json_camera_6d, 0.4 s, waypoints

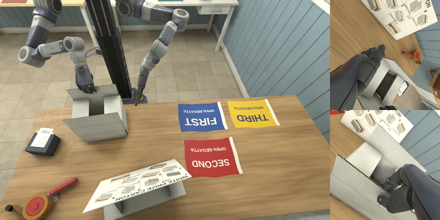R -392 -109 869, -4 54 84, 26 81 -52, 0, tips 17 37 124, 24 50 126, 4 51 124, -13 49 121, -27 49 109. L -192 -109 756, -94 33 -8, -27 -86 -43, 30, tips 56 -104 74, 27 -143 97, 4 -153 102, -17 -145 98, -40 -124 84. Base. Camera 1745, 3 -54 -84
{"right": {"position": [-0.392, -0.109, 0.869], "rotation": [0.964, -0.203, 0.172, 0.264, 0.814, -0.517], "gripper": 0.000, "thumb": [0.017, 0.037, 0.124], "index": [0.024, 0.050, 0.126], "middle": [0.004, 0.051, 0.124], "ring": [-0.013, 0.049, 0.121], "little": [-0.027, 0.049, 0.109]}, "left": {"position": [-0.192, -0.109, 0.756], "rotation": [0.213, 0.386, -0.897, -0.267, -0.861, -0.434], "gripper": 0.030, "thumb": [0.056, -0.104, 0.074], "index": [0.027, -0.143, 0.097], "middle": [0.004, -0.153, 0.102], "ring": [-0.017, -0.145, 0.098], "little": [-0.040, -0.124, 0.084]}, "base": [0.000, 0.000, 0.000]}

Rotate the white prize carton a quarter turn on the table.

{"right": {"position": [-0.410, -0.100, 0.862], "rotation": [0.879, -0.388, 0.278, 0.477, 0.745, -0.466], "gripper": 0.000, "thumb": [0.017, 0.059, 0.116], "index": [0.020, 0.037, 0.120], "middle": [0.005, 0.048, 0.123], "ring": [-0.012, 0.048, 0.121], "little": [-0.027, 0.049, 0.109]}, "left": {"position": [-0.192, -0.108, 0.756], "rotation": [0.213, 0.386, -0.897, -0.267, -0.861, -0.434], "gripper": 0.030, "thumb": [0.056, -0.104, 0.074], "index": [0.027, -0.143, 0.097], "middle": [0.004, -0.154, 0.101], "ring": [-0.017, -0.144, 0.098], "little": [-0.040, -0.124, 0.084]}, "base": [0.000, 0.000, 0.000]}
